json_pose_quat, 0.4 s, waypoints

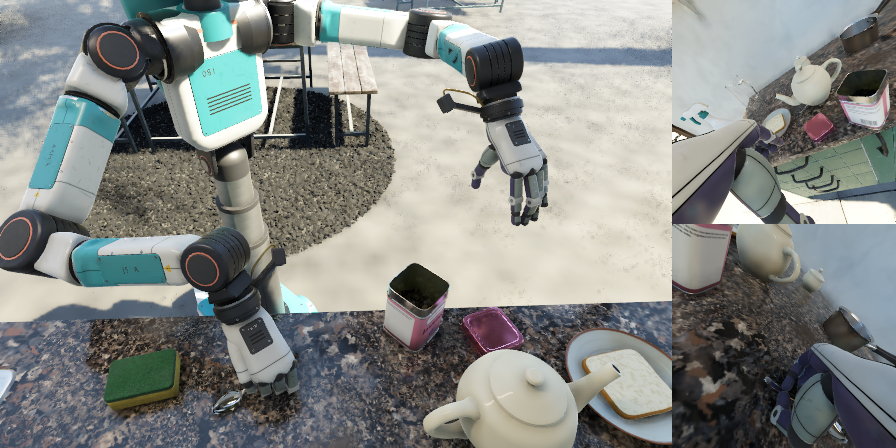R 544 -292 -6, -6 3 -100, 98 -20 -7, 0, tips 18 38 103, 20 55 102, 6 34 83, -8 31 75, -17 31 67. L 656 131 157, 0 0 -100, -91 42 0, 93, tips 15 9 122, 21 -102 120, 4 -103 123, -13 -104 120, -28 -101 99. Camera 818 -439 572, -52 54 -66, 73 69 -1
{"right": {"position": [0.544, -0.292, -0.006], "rotation": [0.033, -0.775, -0.631, 0.015], "gripper": 0.000, "thumb": [0.018, 0.038, 0.103], "index": [0.020, 0.055, 0.102], "middle": [0.006, 0.034, 0.083], "ring": [-0.008, 0.031, 0.075], "little": [-0.017, 0.031, 0.067]}, "left": {"position": [0.656, 0.131, 0.157], "rotation": [0.000, 0.539, -0.842, 0.000], "gripper": 0.093, "thumb": [0.015, 0.009, 0.122], "index": [0.021, -0.102, 0.120], "middle": [0.004, -0.103, 0.123], "ring": [-0.013, -0.104, 0.120], "little": [-0.028, -0.101, 0.099]}}

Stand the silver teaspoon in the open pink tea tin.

{"right": {"position": [0.544, -0.291, 0.007], "rotation": [0.034, -0.774, -0.632, 0.016], "thumb": [0.018, 0.040, 0.102], "index": [0.020, 0.052, 0.101], "middle": [0.007, 0.033, 0.078], "ring": [-0.008, 0.029, 0.069], "little": [-0.016, 0.030, 0.063]}}
